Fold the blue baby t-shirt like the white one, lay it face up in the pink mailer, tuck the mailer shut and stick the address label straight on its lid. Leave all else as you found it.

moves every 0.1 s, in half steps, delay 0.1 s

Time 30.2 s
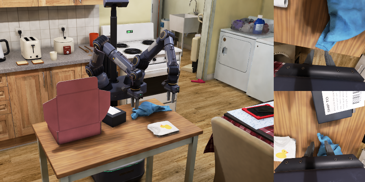C523 R503714691500600500436500577035e444614724 L567718731500600500438500579036e559614795

R492484519500474500500 L460498521500478500500
R491486523500474500500 L453498522500478500500
R489486526500474500503 L447498525500478500504
R490488528500474500500 L441500528500478500500
R490490530500474500500 L439498528500480500500
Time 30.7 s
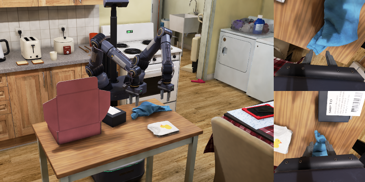C523 R501710696500600500420500560041e441611726 L556718736500600500424500565044e554609797

R488492532502476500500 L435498531500480500500
R488494532502478500500 L435498531500480500503
R488494530500478500500 L435500529500482500500
R488494530500480500503 L437498527500484500500
R490496530500482500500 L439498526500486500500
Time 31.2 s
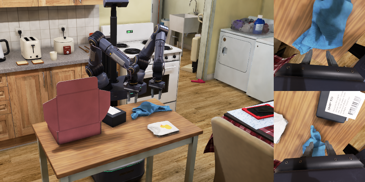C523 R498708703500600500409500542041e437608729 L540718743500600500413500550047e547604799

R490498528500484500500 L443498526500486502503
R491498523500484500500 L449500523500488502500
R491498521500488500500 L456500520500490500500
R494498513500492500500 L474500514500494500500
R497498506 L489498506
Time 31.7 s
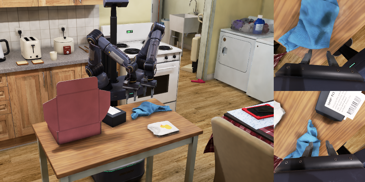C523 R496708710500600500404500528044e434606731 L526718749500600500408500539050e541601801

hold
hold
hold
hold
L494512501
L490524497
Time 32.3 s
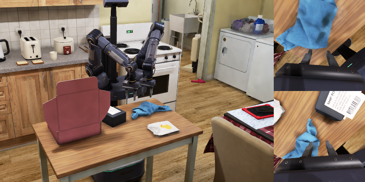C523 R496708710500600500404500527044e434606731 L525717750500600500408500538050e540601801

L485536496
L483540494500500500497
L481544494
L481542494
L483538494
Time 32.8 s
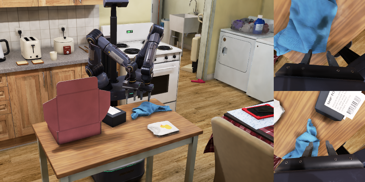C523 R496708710500600500404500527044e434606731 L521727749500600500408500538050e539604791

L487530496
L494518497
hold
L498498502
hold
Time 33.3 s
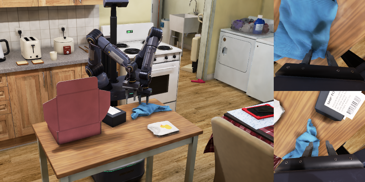C523 R496708710500600500404500527044e434606731 L519733747500600500408500538047e536607784

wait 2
L500500502
L500502502
L500504502500500498490
L498504502
L498504502
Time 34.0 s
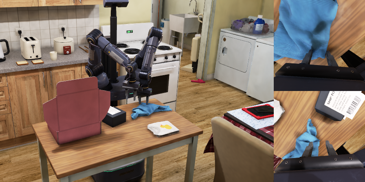C523 R496708710500600500404500527044e434606731 L519734747500600500408500538047e536607784

L498504502
L500504502500500500490
L500504502
hold
R500500502 L498504502
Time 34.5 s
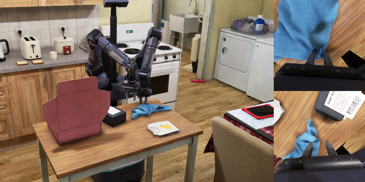C523 R496707710500600500404500527044e434606731 L519735747501600500408501538027e535608783

L498504502500500500490
L500504502500500502490
L500504502
hold
L498504502500500500491
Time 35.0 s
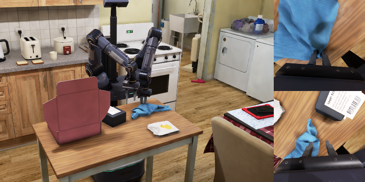C523 R496708710500600500404500527044e434606731 L519735747500600500408500538017e536608783

L498502502500500500491
L498504502500500500491
hold
hold
hold
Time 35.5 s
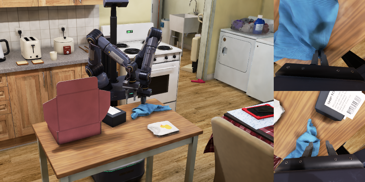C523 R496708710500600500404500527044e434606731 L519735747500600500408500538007e535608783

L500502502500500500495
hold
L498504502
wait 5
L503486506502502502500
L506474511502504502500
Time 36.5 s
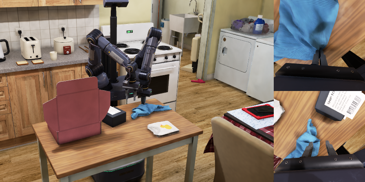C523 R496708710500600500404500527044e434606731 L519735747501600499408501538004e535608783

L513472519500506502500
L517474524500510500500
L524480529500512500500
L529484535502512500500
L533490538502512500500
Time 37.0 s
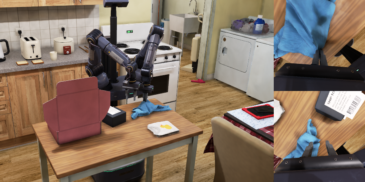C523 R496708710500600500404500527044e434606731 L523728752500600500410500544004e540604792

L538492541500514500500
L535496538500512500500
L531498532500508500500
L517498520
L507498507500502500500
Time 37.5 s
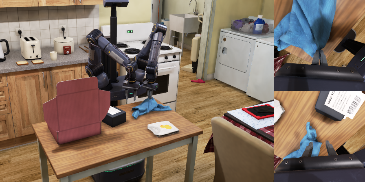C523 R496708710500600500404500527044e434606731 L532727761500600501415499553004e545602801

hold
L498500500
hold
hold
hold
R502506514500504500500
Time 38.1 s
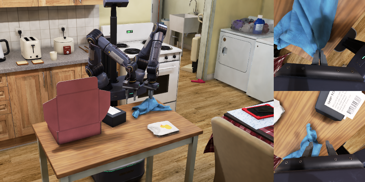C523 R496708710500600500404500527044e434606731 L533727762500600501416499553004e545602802

R505512526500508500497
R507520535500512500500
R507524537500514500500
R509532541500516500500
R509536539500516498500
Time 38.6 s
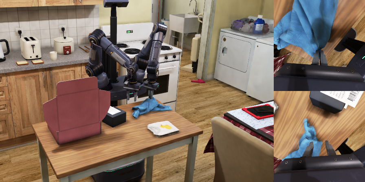C523 R498712717500600500406500535041e437606732 L533727762500600501415499553004e545602802

R507540537500516498500
R506540531500516500497
R506544527500518500500
R505544522500516500500
R504542516500512500500
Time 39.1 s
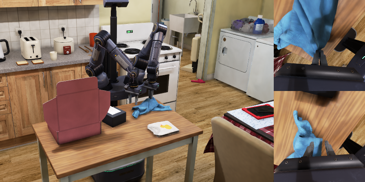C523 R500723725500600500413500549038e446607732 L533727762500600501415499553004e545602802

R504540512
R501536508500504500500
R501530506500504500500
R500516502
R498506502
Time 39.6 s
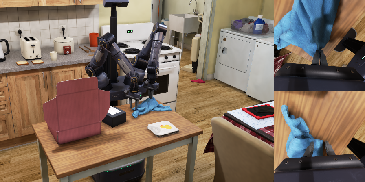C523 R501733727500600500416500554038e454611731 L533727762500600501415499553004e545602802

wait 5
R498500500
hold
hold
hold
hold
R498502502
R498504502500500500492
hold
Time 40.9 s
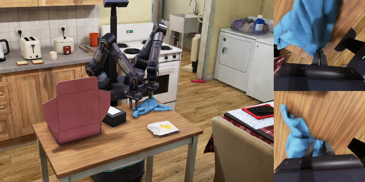C523 R501733727500600500416500554038e454612731 L533727762500600501415499553004e545602802

hold
hold
R496502501500500500490
R496502501500500500490
R496504503500500500503
